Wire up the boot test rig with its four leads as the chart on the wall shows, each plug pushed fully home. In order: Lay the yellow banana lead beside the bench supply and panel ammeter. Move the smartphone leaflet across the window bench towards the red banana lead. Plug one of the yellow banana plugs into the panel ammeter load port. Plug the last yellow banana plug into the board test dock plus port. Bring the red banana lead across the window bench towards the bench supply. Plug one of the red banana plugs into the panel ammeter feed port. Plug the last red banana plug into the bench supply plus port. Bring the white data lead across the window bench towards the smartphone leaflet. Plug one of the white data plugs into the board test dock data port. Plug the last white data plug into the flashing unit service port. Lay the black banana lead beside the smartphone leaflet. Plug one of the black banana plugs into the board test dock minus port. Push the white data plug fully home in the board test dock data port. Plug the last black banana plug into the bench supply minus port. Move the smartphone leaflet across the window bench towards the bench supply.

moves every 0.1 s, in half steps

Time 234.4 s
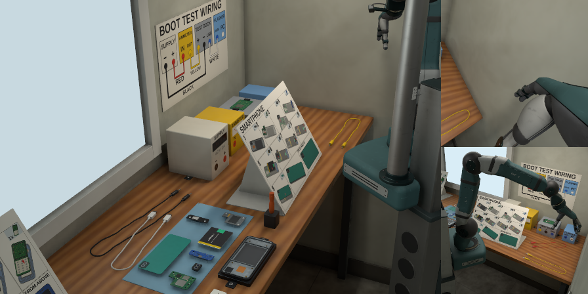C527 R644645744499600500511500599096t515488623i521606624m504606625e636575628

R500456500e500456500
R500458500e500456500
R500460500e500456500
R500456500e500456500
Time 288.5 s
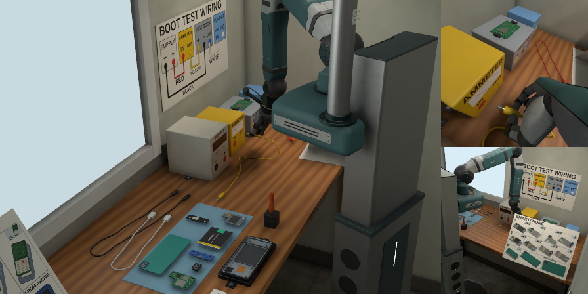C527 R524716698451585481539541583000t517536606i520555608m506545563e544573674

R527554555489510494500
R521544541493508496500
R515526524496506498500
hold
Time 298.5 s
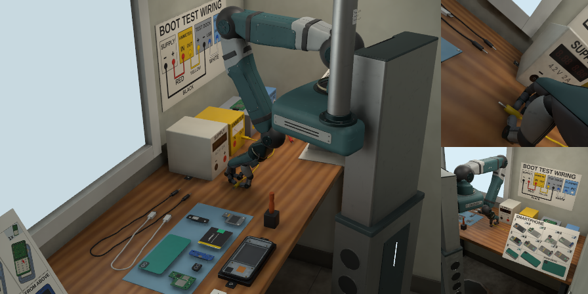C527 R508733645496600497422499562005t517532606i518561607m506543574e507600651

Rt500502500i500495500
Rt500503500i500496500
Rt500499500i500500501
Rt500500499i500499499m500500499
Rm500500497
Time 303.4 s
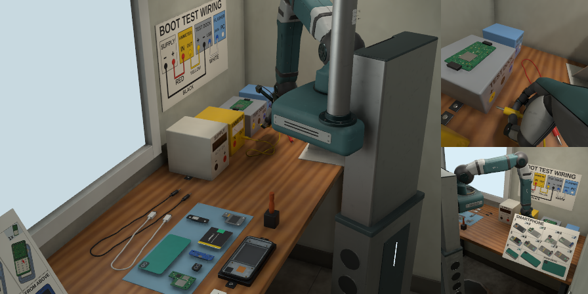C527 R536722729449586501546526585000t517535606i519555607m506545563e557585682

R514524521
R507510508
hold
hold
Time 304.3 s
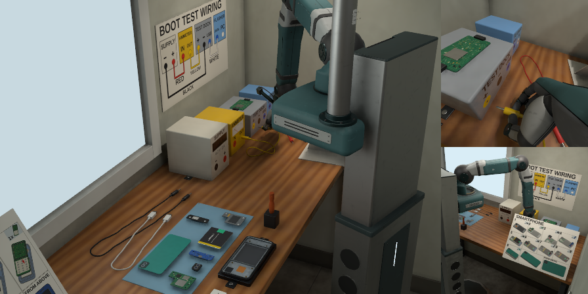C527 R536725733448586498550532581000t517535606i519555607m506545563e558588683

R483498511486516506500
R493498505495506502500
R500498500
hold
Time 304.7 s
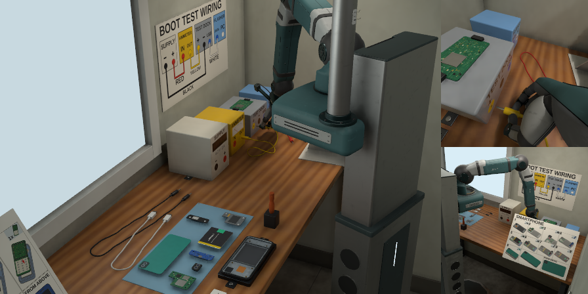C527 R535724734447585497553536577000t517535606i519555607m506545563e557588683

hold
R497502501
R494502503497500501500
R491502504
R492500503
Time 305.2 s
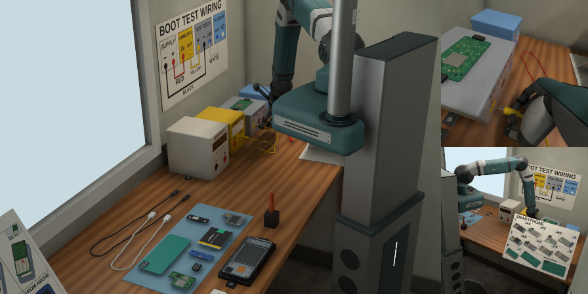C527 R534725734447584496553537576000t517535606i519555607m506545563e556588683

R495500502
R494500503
R491500504500498500500
R491500504
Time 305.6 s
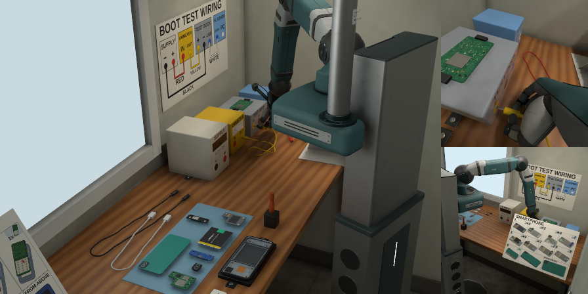C527 R532725735447584495553537576000t517535606i519555607m506545563e555588683

R494500503
hold
hold
hold
R495500502500498500500
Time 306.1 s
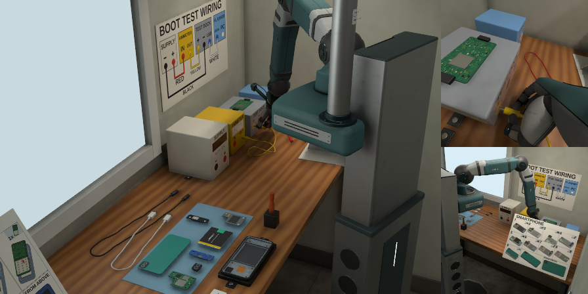C527 R532725735447584495552537577000t517535606i519555607m506545563e555589683

R491498504
R489498508
R490500506500498500500
R490500506
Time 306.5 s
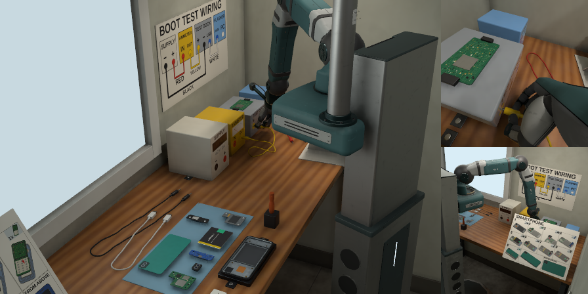C527 R530725736447584495552537577000t517536606i519555607m506545563e554589683

R487500507
R485498510500498500500
R485498510
hold
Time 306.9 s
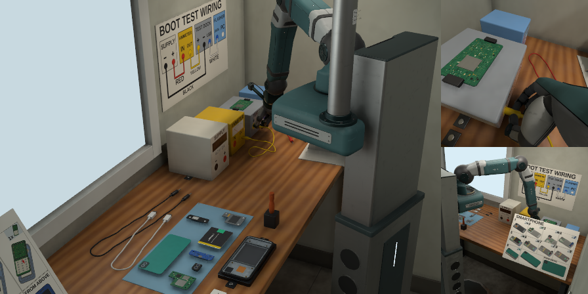C527 R529725737447584494551538577000t516536606i519555607m506545563e554590683

hold
hold
R496500503t505516491
R501500498t504512494i502488493
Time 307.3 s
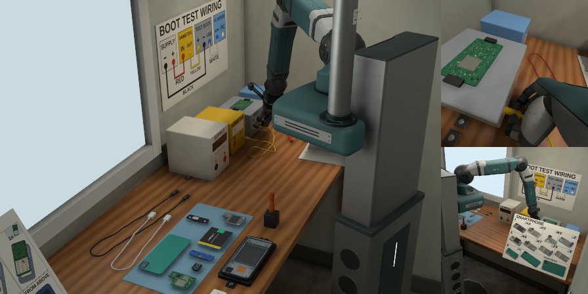C527 R529725737446584494551538577000t516536606i519555607m506545563e554590683

R501502498t501504498i501496498
Rt499499500i500501500
Rt498496501i499503500
R500500500t499495502i499504500
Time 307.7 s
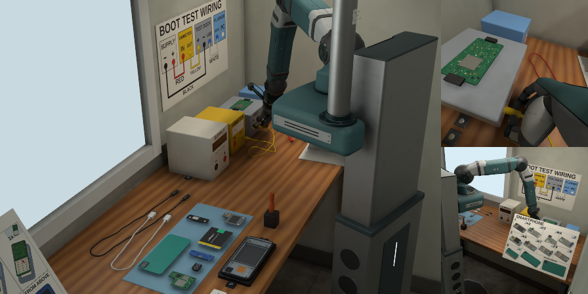C527 R529725736447584494551537578004t515533606i519559608m506545563e553589683

R502500501500500500500t500493500i498507499m500499505
Rt502497500m500499506
Ri499503500m500500506
R503498499m500500506
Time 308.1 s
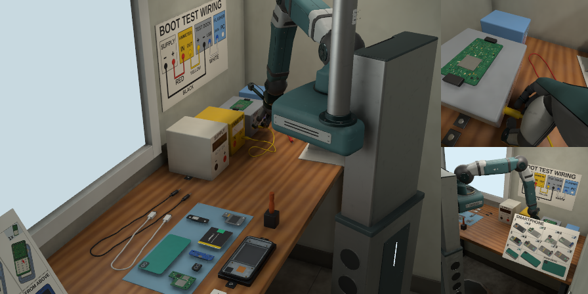C527 R529725737447584494551537578010t517529607i518564607m506544569e554589683

R507488499m500500505
R514474499500502500500i500500501m500499504
R522462493500504500500i500501500m500500502
R525458486500504500500t500499500m500500501
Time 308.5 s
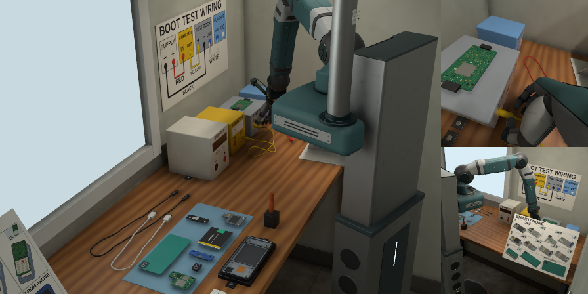C527 R532719736447584496552537577010t517529607i518565608m506544574e555585682

R525460484500504500500
R519468485
R510482489
hold
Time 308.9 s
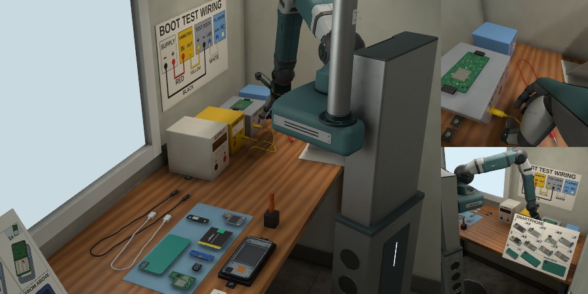C527 R536714733447585497554537576011t517528607i518565608m506544574e558578680

hold
hold
R512492524503492495500t500502499i500498499
R525484552508480489500t501507497i501494497m500500498
R538480579513468480500t500503499i500498499m499500500
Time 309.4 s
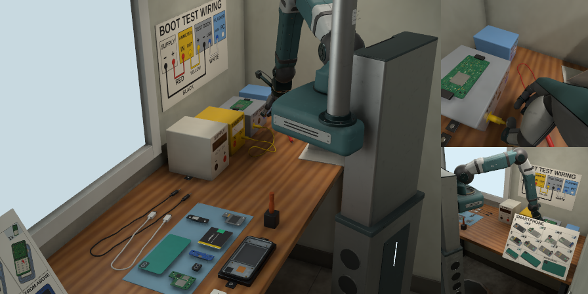C527 R537713736449586496552535578010t517529606i518564607m506544574e560578681

R546482592516460474500t501507498i501494498m500500498
R552488602518458471500t500499501i500500501m500500501
R553494605519456469500t501504499i501495499m500500499
R554504603518456466500t499497502i499502502m500500502
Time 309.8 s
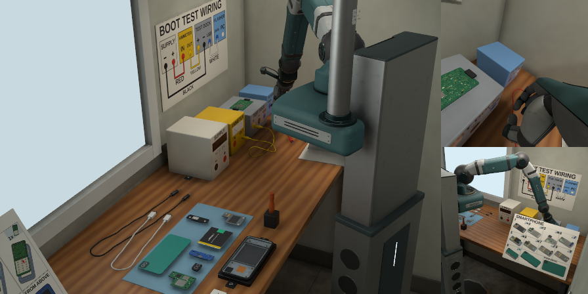C527 R548710758470595494529515595003t518534605i519560606m506544573e566584684

R556514600518456466500
R551528588516462470500
R542538574514468473500
R532542555511476479500t500499500i500501500
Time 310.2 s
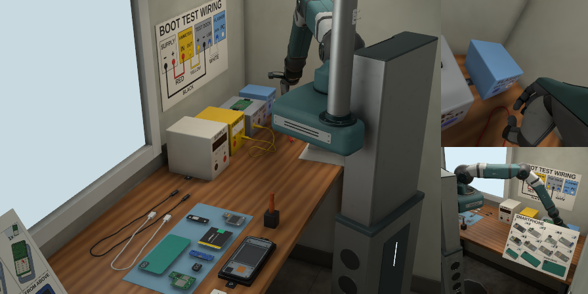C527 R558714775490599497506503600006t517532606i518562607m506544574e570599687

R524536540508482484500
R514522521
hold
hold
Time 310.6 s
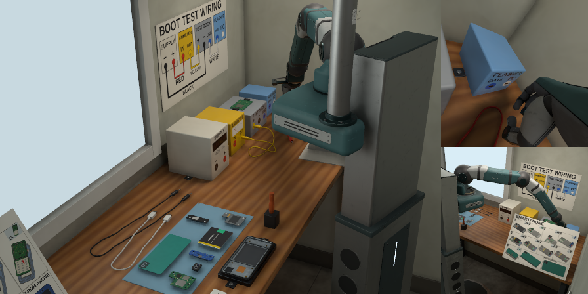C527 R563720782499600501495499600007t517531606i518562607m506544574e572608688

hold
R502512505503518515500
R503524511506538531500
R502532513509548539500
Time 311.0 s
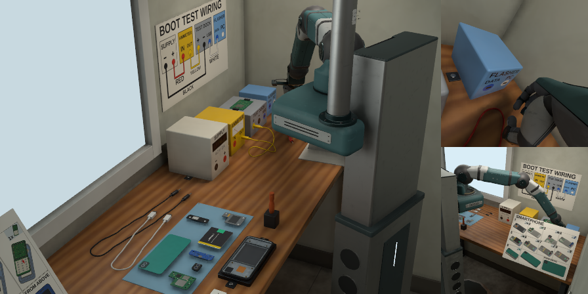C527 R562722783490599504508497600007t517531606i518562607m506544574e572611688

R502532513511548540500
R503536511509544539500
R504540509507538533500
R503540506507524522500
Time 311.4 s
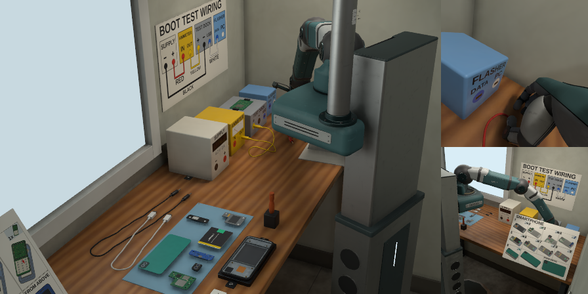C527 R562729786467593516539498592007t517531606i518562607m506544574e573620687

R501532503504510509500t500505500i500495500
R500518500
R501508498500500500500
Ri501495500
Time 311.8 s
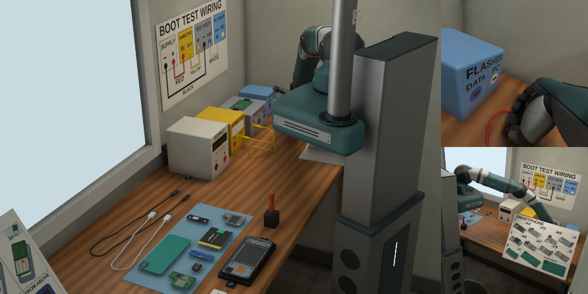C527 R562733786464591520544498590000t518536606i518558608m506544574e573625686

Ri501495500
hold
Rt499497501
Rt500504498i501495497m500500499
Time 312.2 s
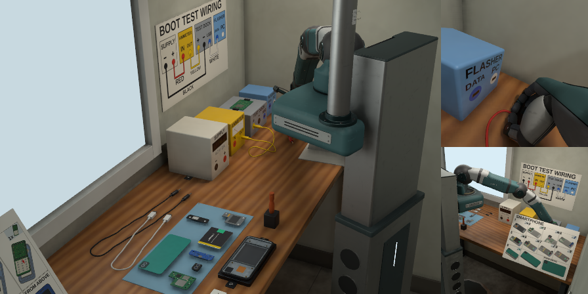C527 R562733786464591520544498590000t518536606i519553608m506544574e573625686

Rt501511494i502489493m500500497
Rt501516491i503486490
R500502500m500500497
R500496500m500500497
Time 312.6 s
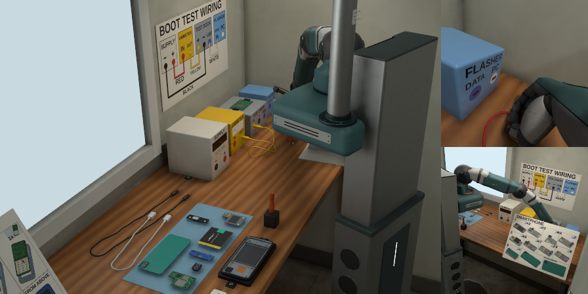C527 R562733786464591519544498590000t518538605i519551606m506544571e574625686

R500486500t502515491i503487491m500500497
R498468499t502514492i503487492m500500497
R499450497t501510495i502491495m500500497
R502438488498494495500t500507497i501493497m500500497
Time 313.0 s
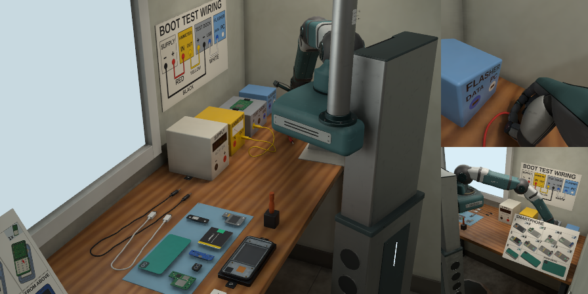C527 R562726786464591519543498590000t518538606i519551607m507544567e573618687

R504428475499488488500m500500497
R507410461499482481500t501509496i502492495m500500497
R508392450498478478500t501511494i502490493
R508388434497476476500t501513493i502489492m500501498
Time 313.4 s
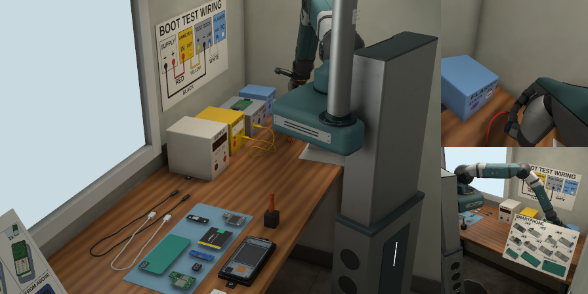C527 R564707777474595515531493595000t518538606i519551608m507544564e574594687

R506394420497474476500t502514492i503487491
R504406403499476477500t502516490i503486489
R502420390501478480500t502517489i503484488
R500432380503480481500
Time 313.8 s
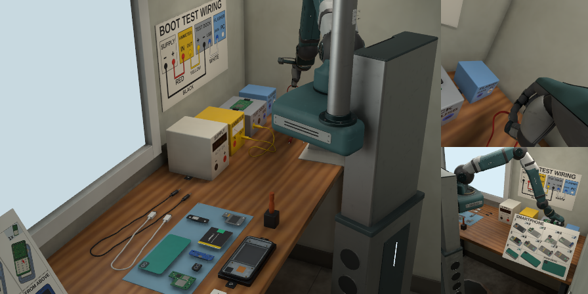C527 R566689757487598514514488598000t518539606i519551608m507545563e574568678

R497440376502480483500
R498444379501482485500
R499446386501484485500t502518489
R499448404502486488500
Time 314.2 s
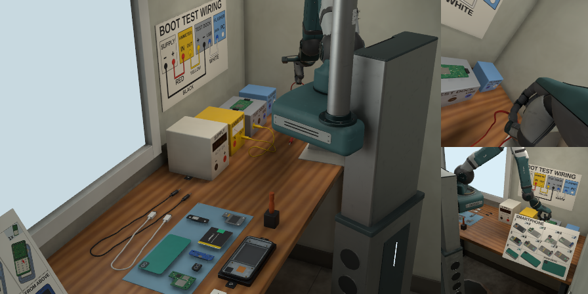C527 R567677733496599516501484599000t518539607i519551608m507545563e574550665

R498450422503488490500
R498454447501492494500
R500456466502496496500
R500458482501498498500
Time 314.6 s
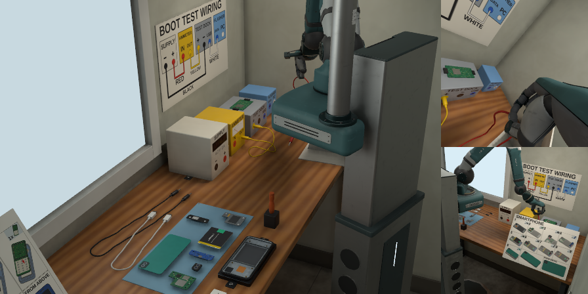C527 R567668723499598518495482598000t518539607i519551608m507545563e574540654

R500460491t502516489i504485488
R500456496503500499500t501512493i502488492
R500450496t501509495i502491494m500501499
R500440496
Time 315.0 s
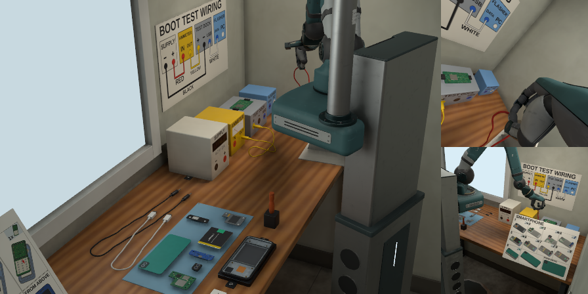C527 R567658722499598519495481598000t518539607i519551609m507545562e574534645

R499438497
R498460499m500500501
R500484500
hold
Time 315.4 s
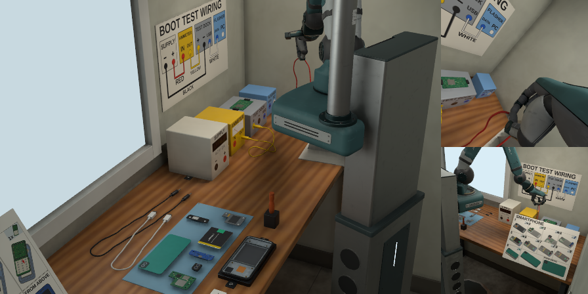C527 R567651722499598519495481598000t518539607i519551609m507546563e575530637

R501500503500500500500
R500500500
hold
hold
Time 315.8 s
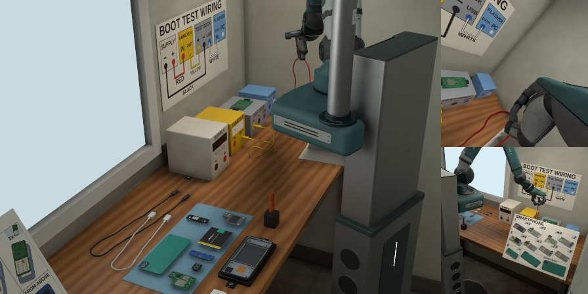C527 R567651722499598519495481598000t518539607i519551609m507546563e575530637

R497500494
R493500487500498500500
R488498480497492494500
R484498475493484487500
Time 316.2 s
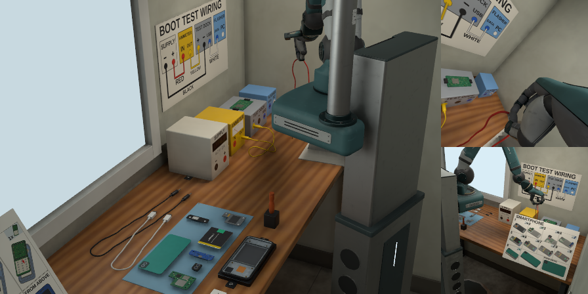C527 R565651719500598519492482598000t518539607i519551609m507546563e574529636

R480496469488476480500
R477492463484468475500
R471490453480458469500t501510494
R464490447477448466500t501512493i502489492
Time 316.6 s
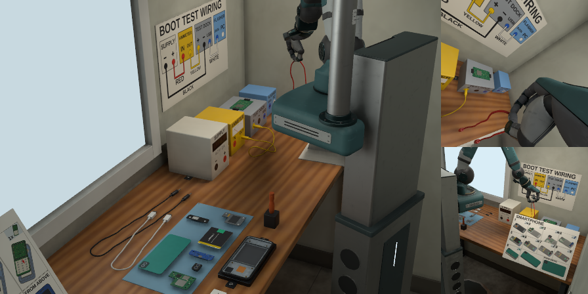C527 R561649710516598509464498593000t518539607i519551609m507546563e573527630

R461490441476442465500t501513492i503487491
R458490435476438465500t501515490i503486489
R455490431475434466500t502516489i503485488
R453492430477432467500t502518488i504483487
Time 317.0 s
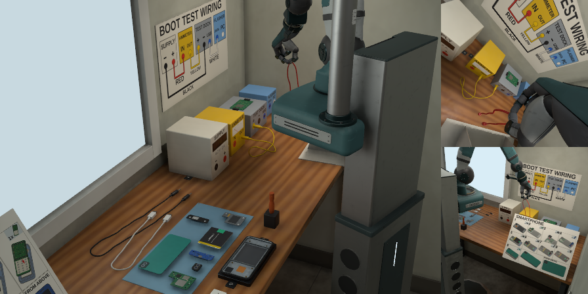C527 R555648698535593505434521572000t518539607i519551609m507546563e572525622

R450492428477428470500
R447492425478426473500
R443492420479428475500
R438494415480432478500
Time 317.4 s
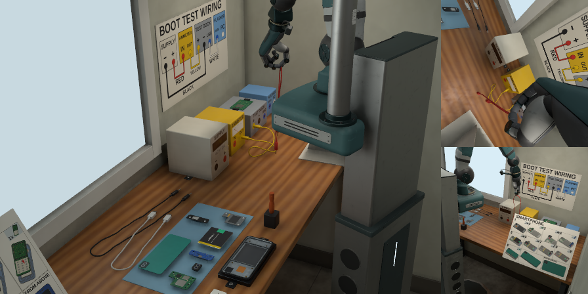C527 R545645682550585516414546521000t518539607i519551609m507546563e571524616

R431498412483438484500
R426504409486448488500
R423510403490458493500
R417512400491468495500
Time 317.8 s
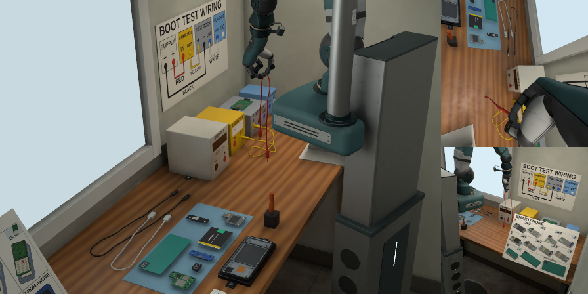C527 R533646667549583526416553489000t518539607i519551609m507546563e569523612

R410514396494474499500
R406516391495476502500
R403518388495478502500
R405520389495480502500
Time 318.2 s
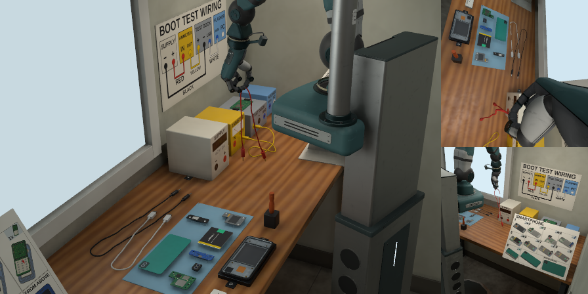C527 R513649644544584532421553470000t518539607i519551609m507546563e564524611

R418534402495488504500
R437550422497498505500
R463568446496504503500
R483578468496502498500
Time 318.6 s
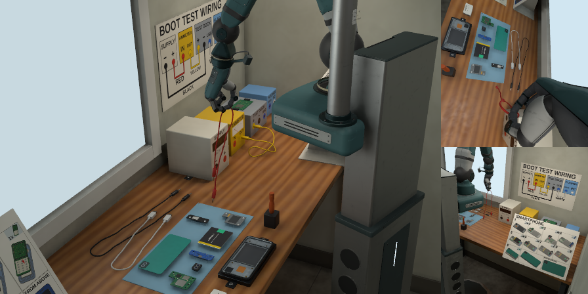C527 R502660632543585531421552467000t518539607i519551609m507546563e551527612

R507580488497500492500
R527574505498498487500
R550566522495494484500
R569562536492492480500
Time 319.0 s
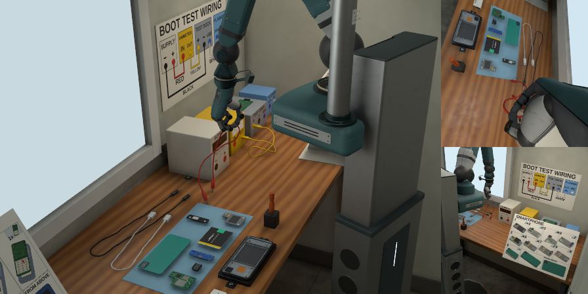C527 R507673633549582530426557464000t518539607i519551609m507546563e537534618

R587560553491498479500t502516489i504485488
R601560565491506484500t502518488i504483487
R606558565492512489500
R603560557494514494500
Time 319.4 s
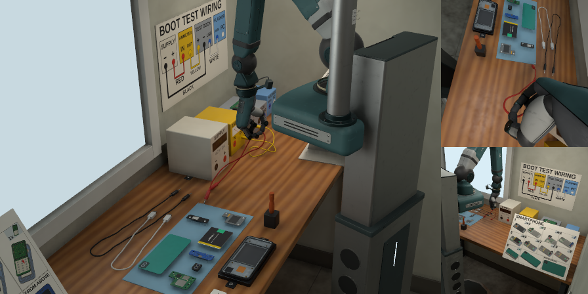C527 R530687646560577522432563462000t518539607i519551609m507546563e532542634

R596568546496520498500
R589578538499524502500
R576588531504526505500
R566596528510528507500
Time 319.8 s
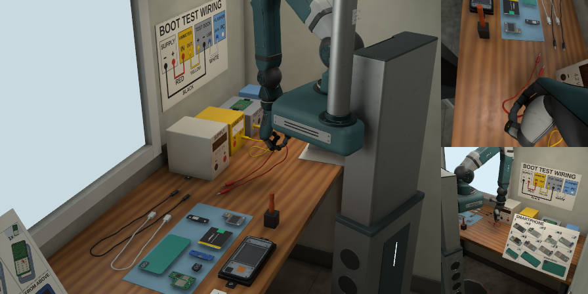C527 R548704653562578511426562474000t518539607i519551609m507546563e536555656

R553602524515526510500
R543602521519524512500
R535596516519520510500
R529584513518516509500
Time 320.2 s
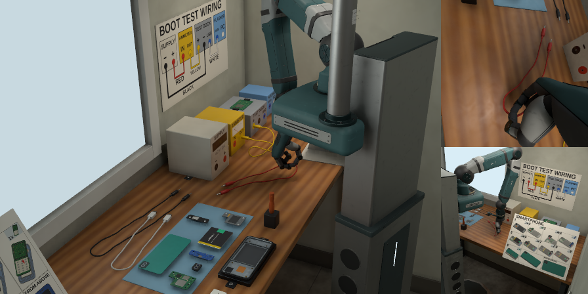C527 R557724657558581511419559493000t518539607i519551609m507546563e540576673

R521564511516510508500
R511540508514506507500
R505518503509502505500
R502510501t502519488
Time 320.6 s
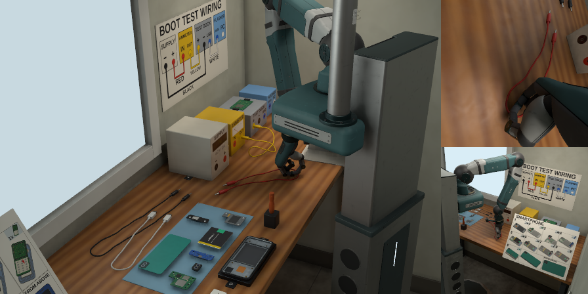C527 R558731658555582515417556501000t518539607i520547608m507546563e542587678

hold
hold
R504508502
hold
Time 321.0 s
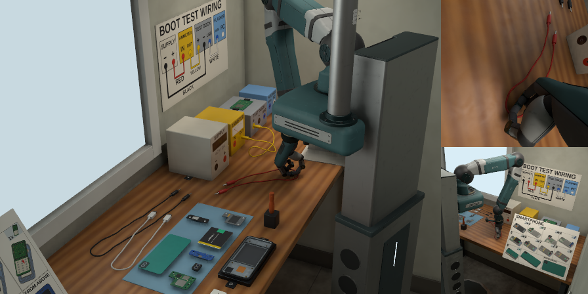C527 R558731658555582515417556501000t518539607i520547608m507546563e542587678

hold
Rt502518488i503488489m500499501
Rt501509494i501498495m500498503
Rt500498499i499510500m500498508
Rt500493500i498515501m500499509
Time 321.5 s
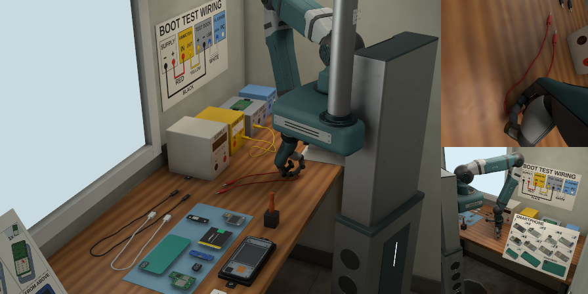C527 R558731658555582515417556501000t518537606i520548605m507543568e541587678

Ri498517501
Ri497519503m499501505
Ri497521506m499500502
Ri496522507
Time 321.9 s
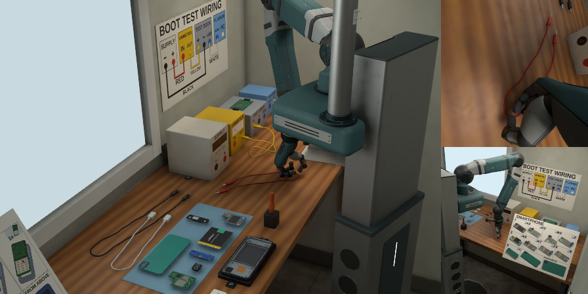C527 R558731658555582515417556501001t518532607i520552601m506544574e541587678

Ri496523508
Ri496523507
R510500507t500499500i496526508
R511476508495500497500i495527508
